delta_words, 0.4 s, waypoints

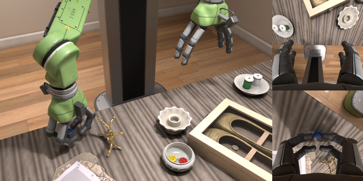R -166 547 491, 0 100 0, 58 0 81, 16, tips 18 -15 130, 18 17 130, -18 12 128, -18 -12 128. L 190 395 669, 0 100 0, -91 0 -41, 126, tips 18 74 147, 18 -74 147, -18 -74 147, -18 74 147. Camera 562, 0 63 78, 100 0 0

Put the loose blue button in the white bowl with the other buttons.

R right 17 up 68 near 6 tipnear 2 cw 10 tipright 2 close 15t500507497i500490496m500496498r500504498 L right 0
